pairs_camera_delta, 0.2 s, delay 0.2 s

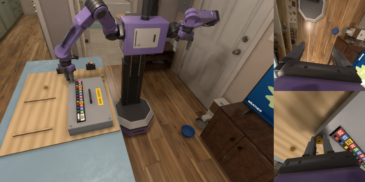R -465 -82 1021, -9 75 65, 95 27 -18, 25. L 310 -295 1027, -9 75 66, 95 -14 29, 94. Base. Camera 1562, 9 -75 -66

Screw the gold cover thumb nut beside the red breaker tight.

R: position x=-1 y=+0 z=+0 rotation rx=-5.7 ry=+47.0 rz=+41.2 grip=-25 | L: position x=+0 y=+0 z=+0 | base forward=+0 left=+0 turn_left=+0.0
